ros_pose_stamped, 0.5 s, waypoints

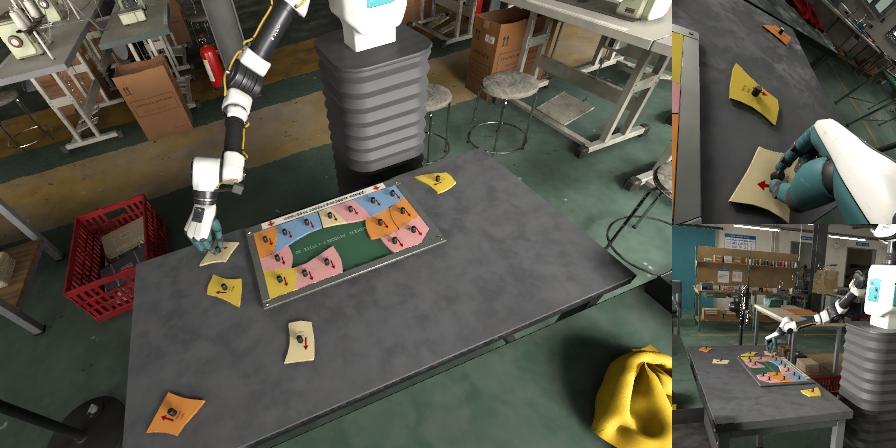R 352 -664 22, 0 0 -100, 76 -65 0, 3, tips 15 32 124, 16 57 127, 7 43 74, -10 40 66, -21 39 59. Base. Camera 1087 -470 737, -68 15 -72, 34 93 -13
pose: {position: {x: 0.3524, y: -0.6644, z: 0.0225}, orientation: {x: 0.907, y: 0.421, z: -0.002, w: 0.001}}
gripper: {position: 0.0033}
thumb: {thumb_x: 0.0149, thumb_y: 0.0317, thumb_z: 0.1245}
index: {index_x: 0.0161, index_y: 0.0568, index_z: 0.1266}
middle: {middle_x: 0.0066, middle_y: 0.0433, middle_z: 0.0738}
ring: {ring_x: -0.0100, ring_y: 0.0398, ring_z: 0.0655}
little: {little_x: -0.0213, little_y: 0.0389, little_z: 0.0593}
base: {forward: 0.0000, left: 0.0000, turn_left: 0.000}

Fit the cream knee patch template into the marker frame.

pose: {position: {x: 0.3515, y: -0.6642, z: 0.0482}, orientation: {x: 0.907, y: 0.421, z: -0.002, w: 0.001}}
gripper: {position: 0.0000}
thumb: {thumb_x: 0.0159, thumb_y: 0.0404, thumb_z: 0.1226}
index: {index_x: 0.0180, index_y: 0.0469, index_z: 0.1240}
middle: {middle_x: 0.0066, middle_y: 0.0434, middle_z: 0.0691}
ring: {ring_x: -0.0099, ring_y: 0.0403, ring_z: 0.0608}
little: {little_x: -0.0203, little_y: 0.0389, little_z: 0.0563}
base: {forward: -0.0001, left: 0.0001, turn_left: 0.000}
